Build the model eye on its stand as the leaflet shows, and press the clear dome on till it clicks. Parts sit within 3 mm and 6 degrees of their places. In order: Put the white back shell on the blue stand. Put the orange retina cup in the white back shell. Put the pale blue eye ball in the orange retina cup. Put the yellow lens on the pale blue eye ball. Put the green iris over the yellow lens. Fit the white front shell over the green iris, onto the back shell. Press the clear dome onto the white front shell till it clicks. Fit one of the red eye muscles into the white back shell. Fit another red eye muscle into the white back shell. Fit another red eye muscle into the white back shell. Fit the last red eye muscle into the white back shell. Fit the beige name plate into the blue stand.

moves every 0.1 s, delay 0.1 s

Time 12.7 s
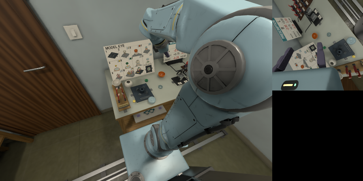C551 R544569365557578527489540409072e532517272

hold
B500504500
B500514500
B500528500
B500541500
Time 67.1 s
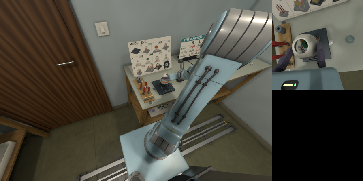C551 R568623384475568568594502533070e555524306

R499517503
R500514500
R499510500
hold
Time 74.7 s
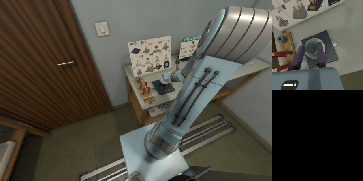C551 R563622385487564575599501516036e551522302

hold
hold
hold
R500502500
R500505500
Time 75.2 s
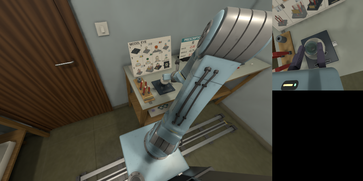C551 R563622385487564576599501516036e551522303

R500506500
R500508500
R500510500
R500512500498499499500
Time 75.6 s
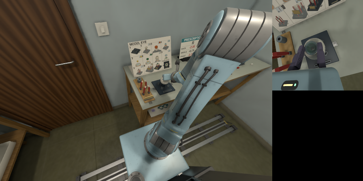C551 R563623385486563576599502516036e552523304

hold
hold
R500508500
R500504500
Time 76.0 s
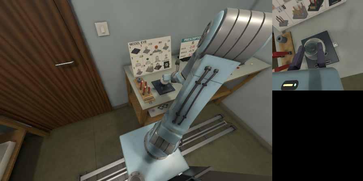C551 R563623385486563577599502517036e552523304

R500502500
R500500500
hold
R501500500499500499512
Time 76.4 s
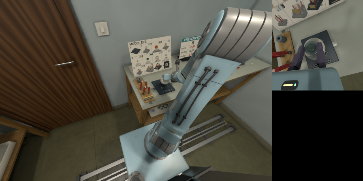C551 R563623385486564575599502517036e551523303

hold
hold
hold
hold
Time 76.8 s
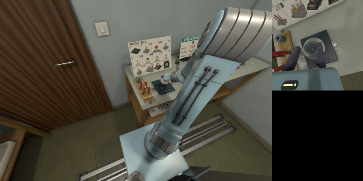C551 R563623385487565575599501517048e551523303

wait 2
Re506500497
hold
Re509501496
Re511501495
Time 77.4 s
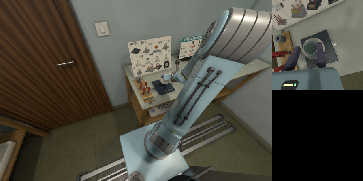C551 R563623385487565575599501517048e554523302

Re510501496
Re509501496
Re509501496
Re509502496
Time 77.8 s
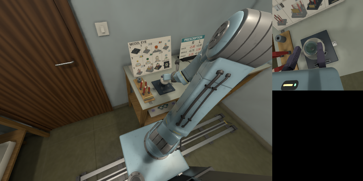C551 R563623385487565575599501517048e557523301

Re510502496
Re510502496
R501494499
R501485499500501500500
